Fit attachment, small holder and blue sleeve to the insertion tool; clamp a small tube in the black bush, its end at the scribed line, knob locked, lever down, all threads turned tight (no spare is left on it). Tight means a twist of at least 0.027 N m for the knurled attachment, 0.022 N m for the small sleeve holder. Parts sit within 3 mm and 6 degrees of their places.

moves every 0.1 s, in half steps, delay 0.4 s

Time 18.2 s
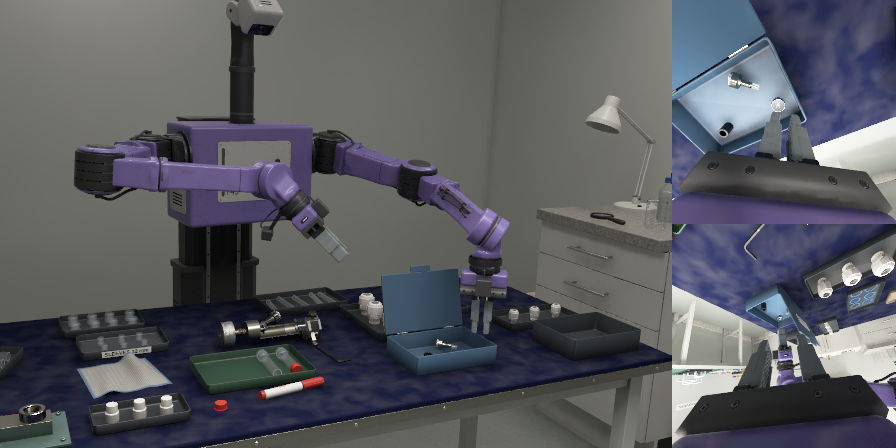C512 R503597618571571504495500600037e383553596 L577635614500600500598500479013e548565691

L487560500
L493554499
L496542499498500499500
L498532499
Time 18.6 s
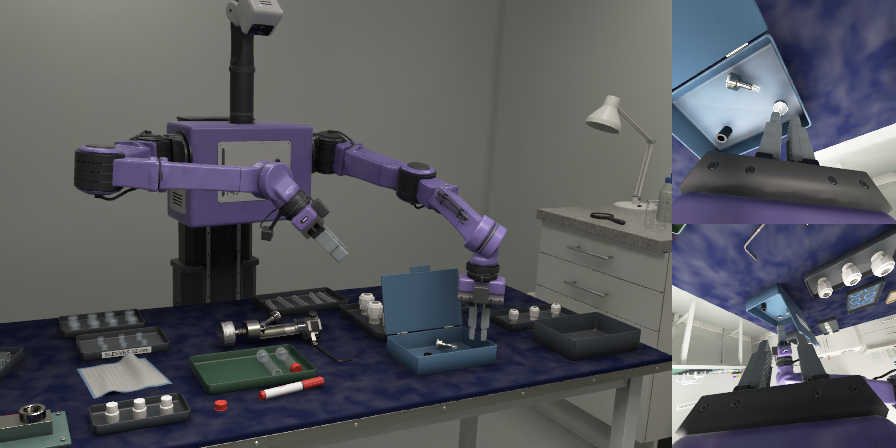C512 R503597618571571504495500600037e383553596 L575641614500600500598500479013e547568691

L498524499
L500526500
L500528500
L500528500502500501487
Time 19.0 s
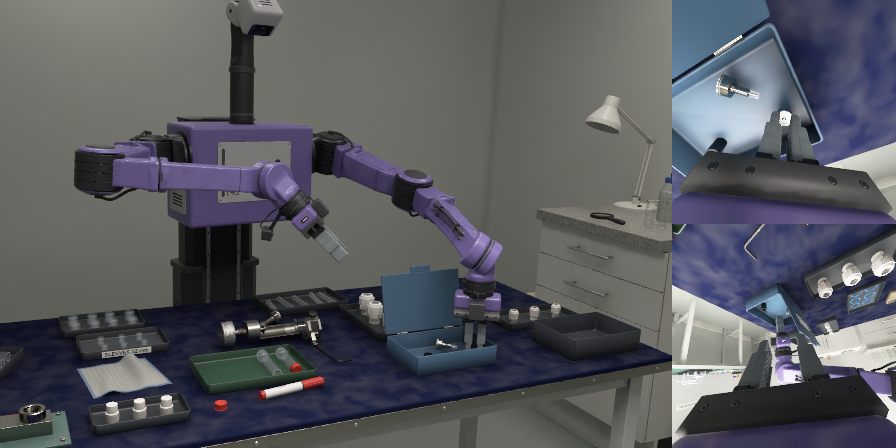C512 R503597618571570504495500600037e383553596 L575647614501600500598499480013e545571690

hold
hold
hold
hold
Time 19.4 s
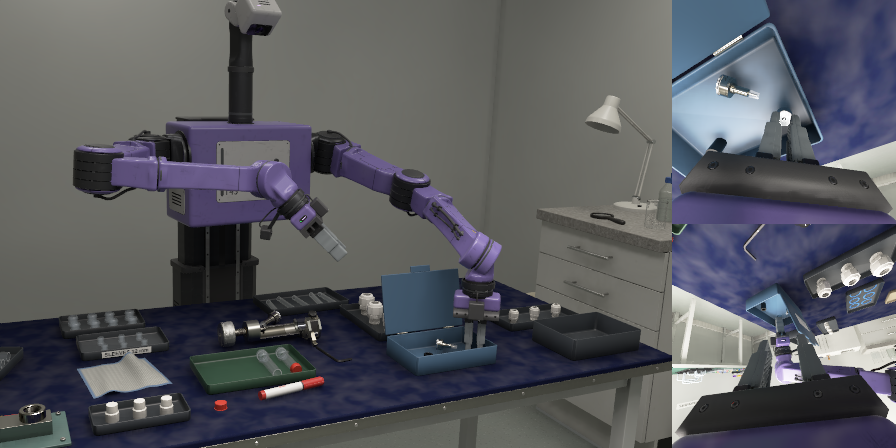C512 R502596619571570504495500600037e383553596 L574647614501600499598499479005e544572689

hold
L502514501
R507504495 L502498501
R510504495 L499470502
L493442502499498504500
R507500501 L470414504500496513500e529466528
R503500503 L443406509502494523500e526468528
